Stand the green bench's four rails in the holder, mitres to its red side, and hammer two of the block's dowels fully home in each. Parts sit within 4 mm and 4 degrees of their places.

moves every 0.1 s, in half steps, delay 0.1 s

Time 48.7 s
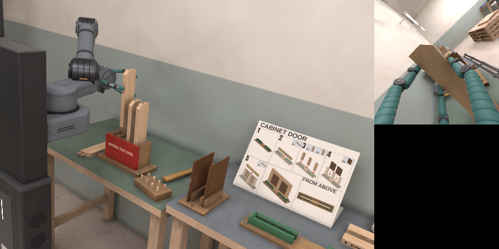C520 R453600636581501442442500419084e398545656

R500512500
R502522500498502500500
R502528502
R500534502
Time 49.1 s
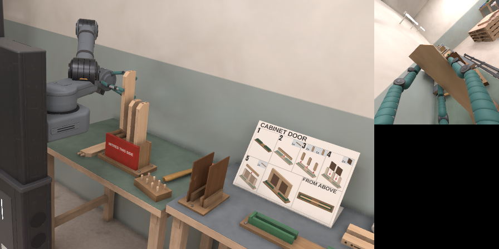C520 R453602636581501441441500419084e398548658

R500540500
R500548498500500500500
R500556500
R500562500
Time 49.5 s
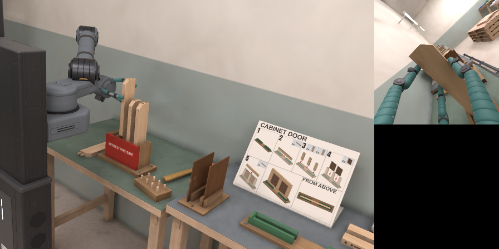C520 R453612636581500441441500419084e398556661

R500566500
R500562498
R500552498
R500536500
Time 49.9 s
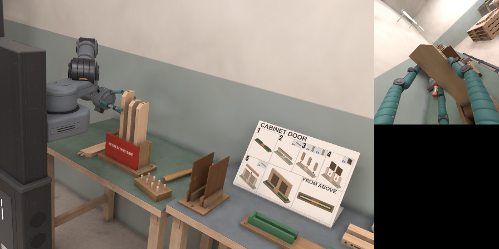C520 R453626636581500441441500419084e397570664

R500522500
R500512500
R500506500
hold
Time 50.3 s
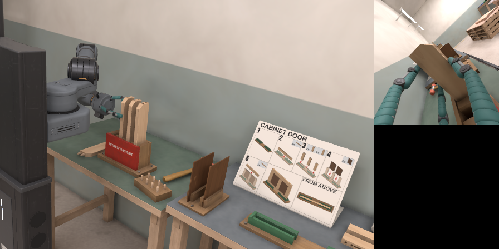C520 R453632636581500441441500419084e397575665

hold
hold
R498502500500500502516
R496502502
R490500504
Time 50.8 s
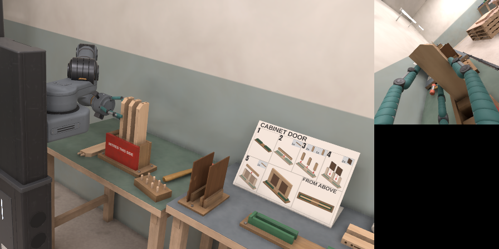C520 R453632636581500441441500419084e396575665

R484496509
R469498521502500500500
R455502534504502500497
R459510538512508502500
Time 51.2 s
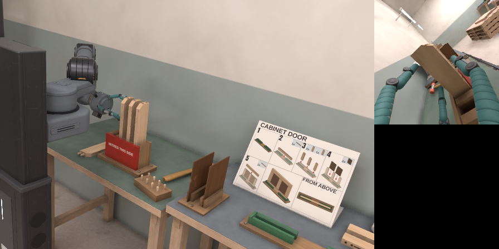C520 R449632639580501441441500420100e393575665

R475516535520514503500
R487522533526520505500
R491526532530522507500
R491526532530522507500
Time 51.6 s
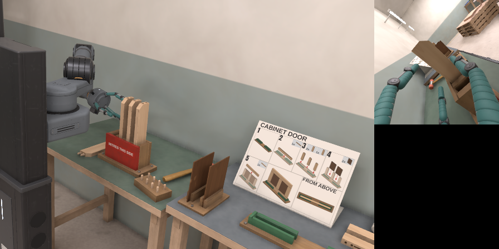C520 R442635647574511434433510427097e393576666

R491526532530522505500
R491526532530520505500
R491526532532520505500
R491524534532522507500
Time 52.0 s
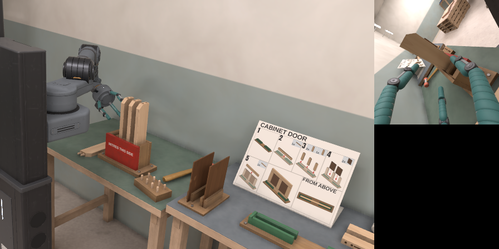C520 R440640654561530427421522443097e400576667

R491526534530522507500
R491526534532522505500
R491526534532522505500e536496493
R491526532532520507500e536492493
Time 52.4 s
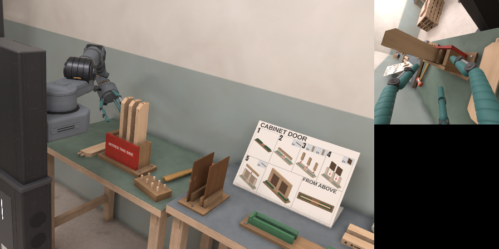C520 R438646661547550427412530464097e406575667

R491528530532522507500
R491528530530522507500
R491530528530522507500
R493532522532522507500
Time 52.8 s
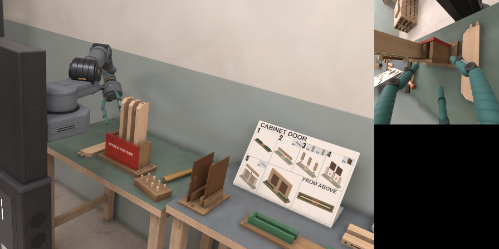C520 R436652668533568435406532486097e413573665

R495532518532522507500
R495532516532522507500
R495536516532522507500
R496538512532522507500
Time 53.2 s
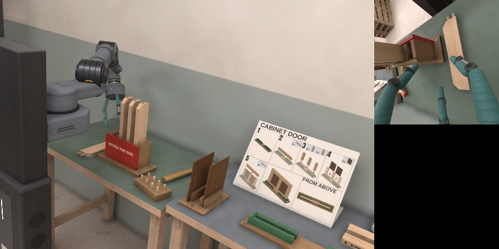C520 R435659673520583448405529510097e421568660

R498538510532522507500
R498538506532522507500
R498540504532522507500
R498542504532522507500
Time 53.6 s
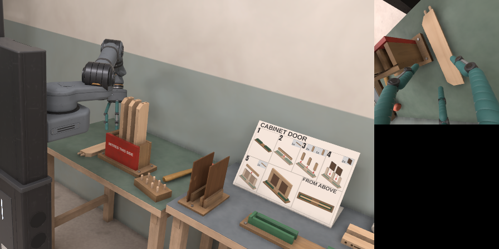C520 R434668675510594467407520531097e429565652

R500540504530522507500
R500538504530520507500
R500536504528518505500
R500528502522514503500
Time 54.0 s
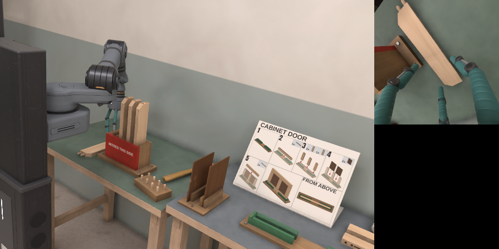C520 R434676676502599489414507550097e434564641

R500516502514510503500
R500508502
R500502500e504508490
Re500504494
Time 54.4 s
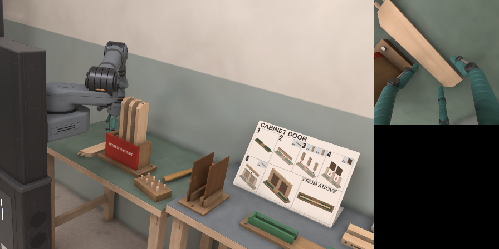C520 R434680677499600501418499557097e436564636

hold
hold
hold
hold
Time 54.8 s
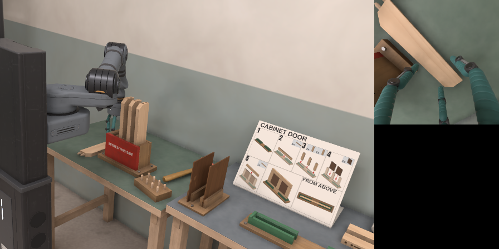C520 R434680677499600500418499557097e436565635

hold
R502504500
R504506500
R506506500
R508506500502500498500
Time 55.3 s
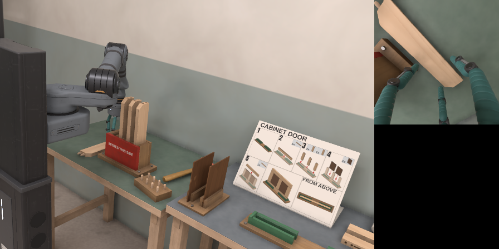C520 R434681677499600500418499557097e436566635

R508508500
R506508500
R504508502
R502510502
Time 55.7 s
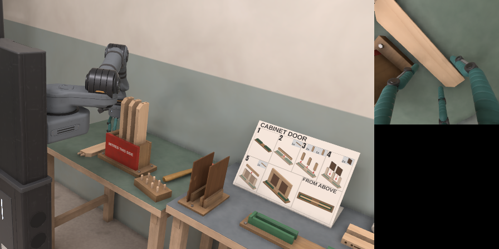C520 R436683677500600501418500557097e437567635

R500510500
R500510500
R500510500
R500510500
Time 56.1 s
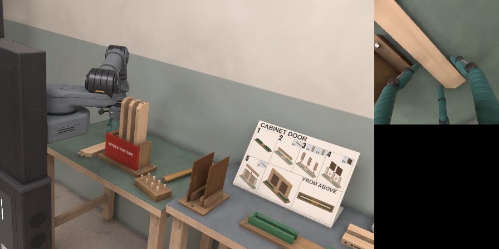C520 R436685677500600501418500557097e437568636

R500510500
R500510500
R500508500
R500508500500500500463
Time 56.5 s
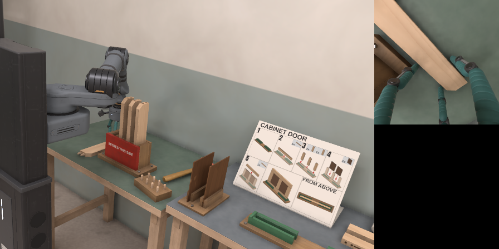C520 R436687677500600501418500557097e437570636

hold
hold
R498498502
hold
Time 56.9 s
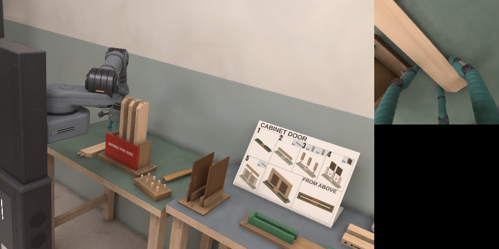C520 R436688677500600501418500557085e437571637

hold
R500500500
hold
hold
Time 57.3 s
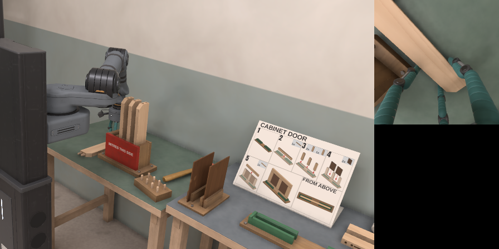C520 R436688677500600501418500557084e436571637

R500488500
R500474500
R500454498500502498500
R502438494500504494500
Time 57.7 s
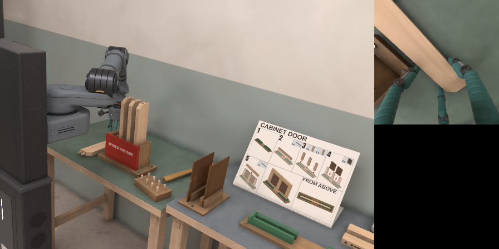C520 R436686677501600502418500557084e436569636

R504434490501512484500
R503438486503518476500
R503442482503520472500
R505444480503522470500
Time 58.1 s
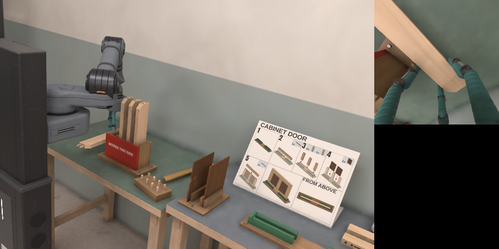C520 R437672675512599504423507564084e432558631

R505444482503524470500
R505442482503522470500
R505442482505522468500
R503442482505522468500
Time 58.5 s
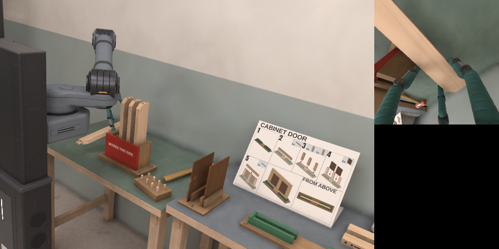C520 R438660671534594503438520576084e423551626

R503442480503524468500e462496494
R503442480503524470500e464502501
R503440480505524468500e462494508
R503440482505522468500e464498509
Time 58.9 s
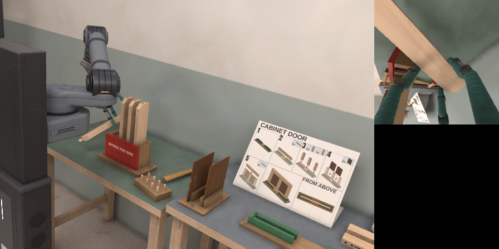C520 R439647667555584498458529586084e415549625

R503442482505522470500e467498517
R503442480505522470500e467498521
R503442480503522468500e469506519
R501440480505524468500e471508521
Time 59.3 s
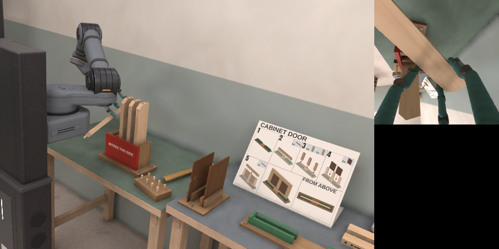C520 R439634662571569491481532593084e408548627

R501440478505524468500e473504525
R503442478505522470500e475502527
R501440480505522470500
R501442480505522468500
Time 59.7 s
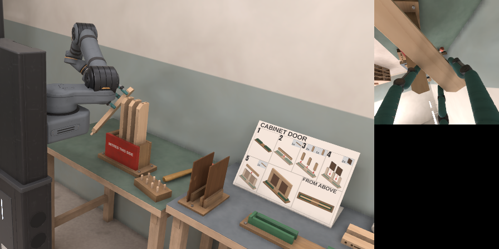C520 R440621658583552479505531595084e402548632

R501442480503522468500
R501440480503522468500
R501442478505522470500
R501446476505522470500
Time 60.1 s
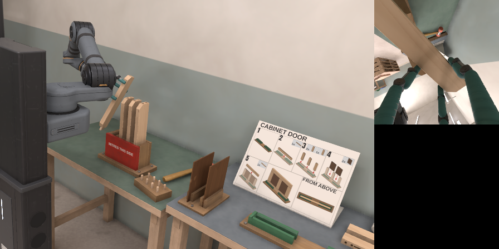C520 R440608653588532466527524593084e398548638

R501458470505524470500
R499472464505522468500
R498486454505522468500e489512528
R500498450503520472500e493514526
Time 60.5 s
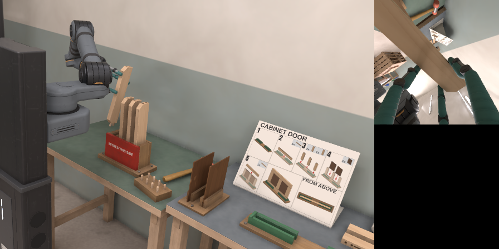C520 R440599647586514451547511587084e396548645

R498502462503514482500e499518516
R499504476502510490500e502514510
R502502488502506494500e502506508
hold
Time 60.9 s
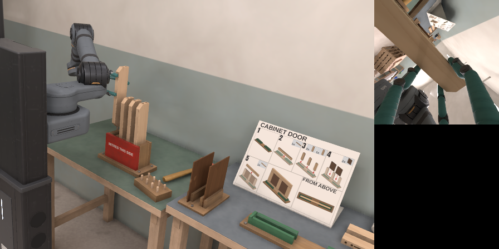C520 R440599638581502442558501581084e395552649

hold
hold
hold
R500506498
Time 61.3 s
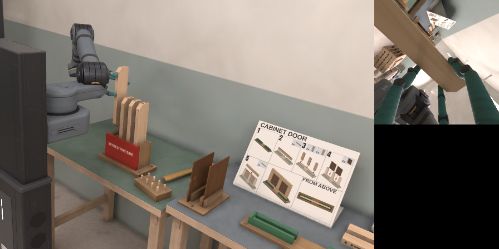C520 R440599638581501441559500581084e395552649

R500514498
R502522498498500500500e496516508
R502528498e496518508
R498534500e494522508
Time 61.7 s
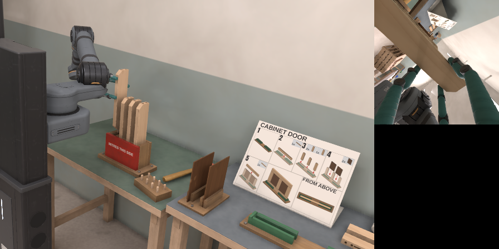C520 R441603638581500441559500581084e395554650

R498540500e496530506
R500548500
R500556500
R500562500
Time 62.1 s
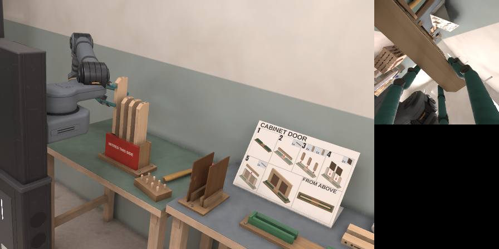C520 R440613638581500441559500581084e394562652

R498568498
R500562498
R500550498
R500536500
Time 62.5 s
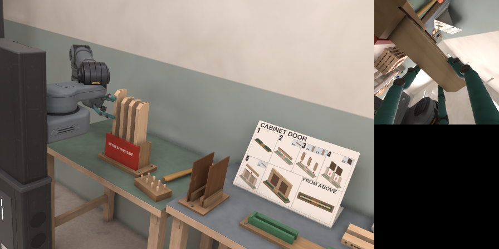C520 R440627638581500441559500581084e393575654

R498522500
R498512500
R500506500
R500502500
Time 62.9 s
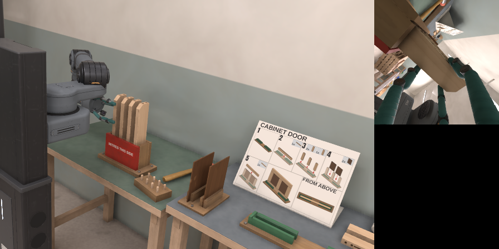C520 R440632638581500441559500581084e392581654

hold
hold
R500500500500500502516
hold
hold
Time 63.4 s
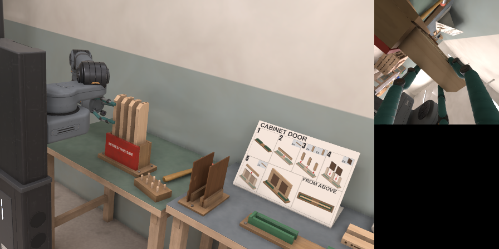C520 R440632638581500441559500581085e392581654

R500500500
hold
hold
R500500502
R498500504
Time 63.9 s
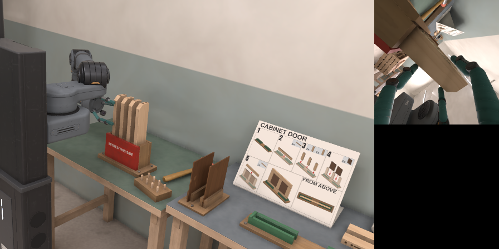C520 R440632638581501441559500581100e392580654

R482500511
R461498522500498502500
R445494514502496508460
R437490489503494516460
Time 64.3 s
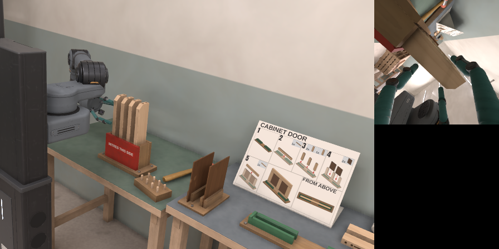C520 R436631640581502442558501581100e389581656

R446484460505490524460
R464482439507488530460
R493488430507488534460
R529494427507488534460
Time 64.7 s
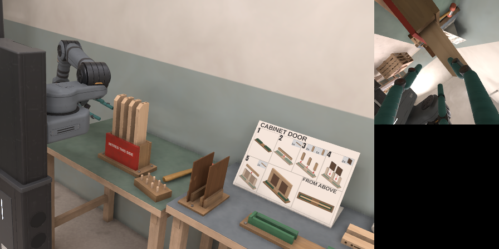C520 R424628634584518448551507586077e383568644

R557500428505488534460e570420397
R569502427505488534462e578422393
R573502427507488534500e578414395
R575504427507488536500e576406405
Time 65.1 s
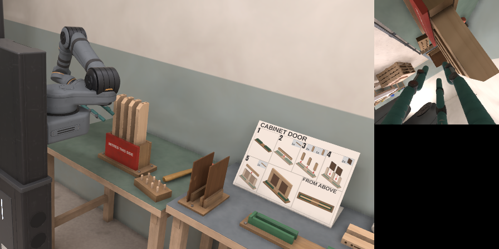C520 R434628618582541459538514591041e396551621

R575504429505488536500e577404415
R573502431505488534500e575406423
R573504431507488534500e581416417
R571506431507488536500
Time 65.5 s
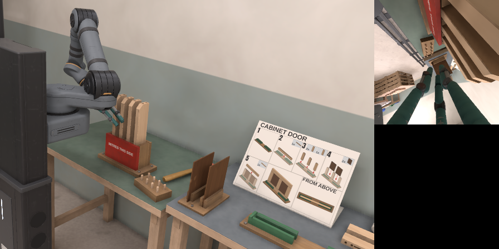C520 R450629602571563470524517595021e412530601

R569514435505488536500
R564524445505488534500
R557538462505486534500e565486419
R551550474505486534500e559504436
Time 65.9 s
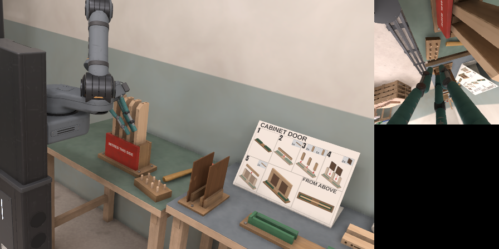C520 R465632589554582481510517598021e430518581

R547562482507486534500e560520460
R544574498509486534500e572532487
R540584508509486534500e586546511
R539592514507486534500
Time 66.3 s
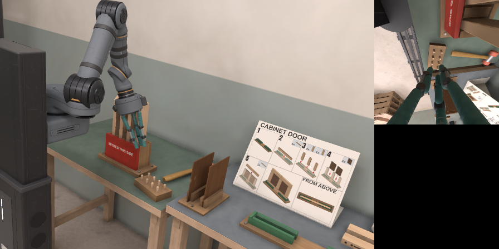C520 R476646585533594490496512599021e444522572

R537592517507486532500
R535588517507486530500
R529572515507488526500
R519552513507492518500
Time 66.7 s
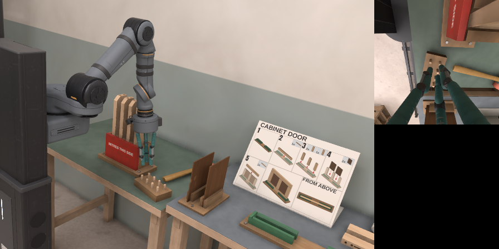C520 R484665587510599497483505598021e468535580

R510528508504496510500
R504510502
hold
hold
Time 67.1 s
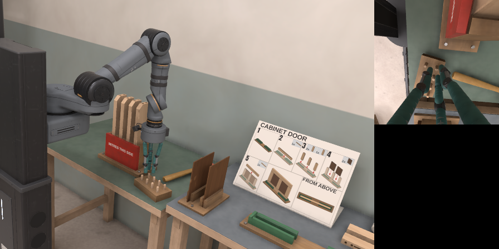C520 R487673589500600500479500598021e480541583

hold
hold
hold
hold
R502504500
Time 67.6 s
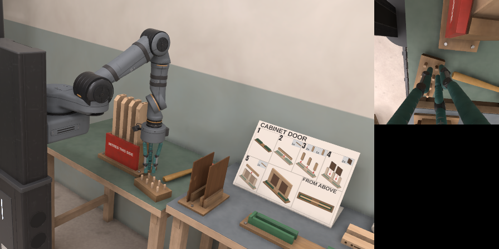C520 R487673589500600500479500598021e480541583

R502506502
R502508502
R500510502
R500512500
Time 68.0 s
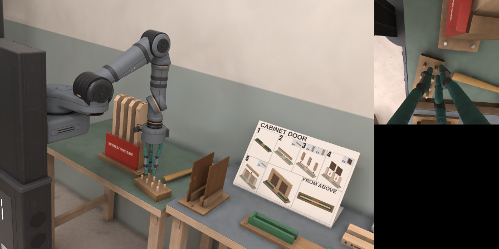C520 R487674589500600500479500598021e480542583

R500512500
R500510500
R500510500
R502510500
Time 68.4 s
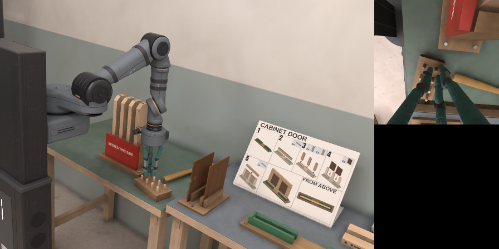C520 R487677589500600500479500598021e480545583

R500508500
R500504500
hold
hold
R500500500500500500489
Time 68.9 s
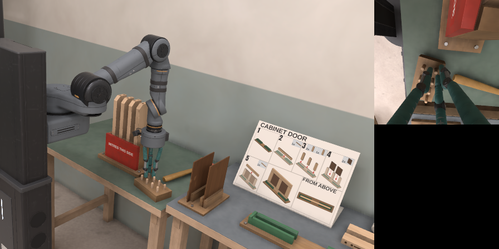C520 R487678589500600500479500598021e480547583

hold
R500502500
hold
hold
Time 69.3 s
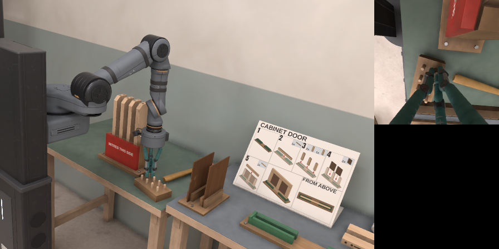C520 R487679589500600500479500598010e480547583

hold
R500500500500500500495
R500502500500500500489
hold
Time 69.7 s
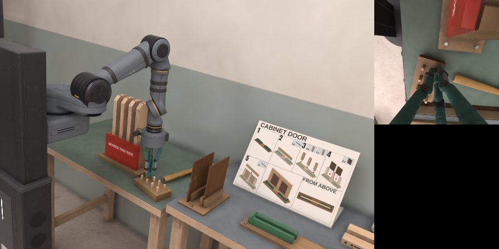C520 R487679589500600500479500598010e480547583

hold
hold
hold
hold
